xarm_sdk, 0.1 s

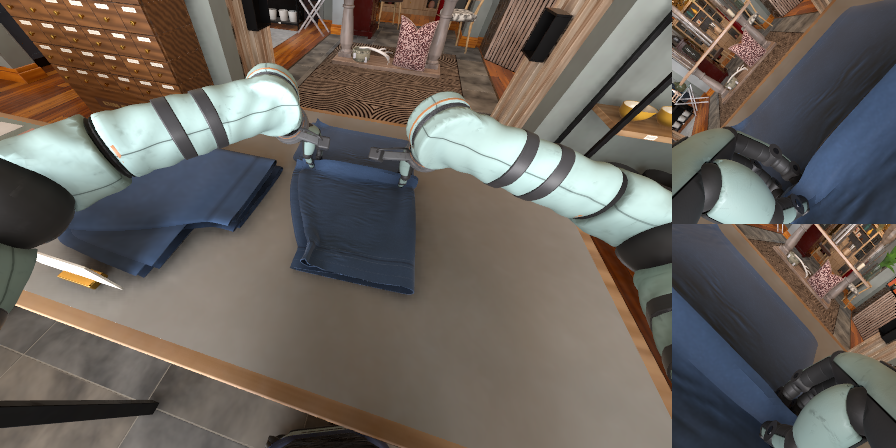R 661 -194 14, 3 -1 -100, 94 -35 3, 4, tips 15 34 102, 20 51 105, 3 51 104. L 733 2 16, 3 -1 -100, -94 35 -3, 1, tips 16 -34 103, 24 -48 105, 3 -48 104. Base. Head -5 27. Camera 304 -9 335, 61 -8 -79, -8 -100 4
right.set_servo_cartesian([660.8, -193.7, 14.4, 178.1, -0.3, 69.7])
right.set_gripper_position(46)
right.move_thumb(14.8, 33.9, 102.4)
right.move_index(19.6, 50.6, 104.7)
right.move_middle(3.2, 51.1, 104.5)
left.set_servo_cartesian([733.2, 1.6, 15.8, -178.3, -0.1, -110.4])
left.set_gripper_position(7)
left.move_thumb(15.8, -34.4, 103.1)
left.move_index(24.5, -47.7, 104.8)
left.move_middle(3.0, -47.8, 104.0)
base.move(0.0, 0.0, 0.0)
head.move(-5.1, 27.0)

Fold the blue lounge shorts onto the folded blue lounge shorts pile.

right.set_servo_cartesian([661.2, -193.2, 14.8, 178.4, -0.1, 69.8])
right.set_gripper_position(4)
right.move_thumb(16.6, 57.1, 90.2)
right.move_index(16.7, 32.0, 96.6)
right.move_middle(3.4, 42.7, 101.2)
left.set_servo_cartesian([733.7, 1.6, 15.9, -178.5, -0.1, -110.5])
left.set_gripper_position(0)
left.move_thumb(16.7, -59.8, 89.8)
left.move_index(16.1, -31.4, 96.8)
left.move_middle(3.6, -39.5, 100.1)
base.move(0.1, 0.1, 0.0)
head.move(-4.9, 27.0)
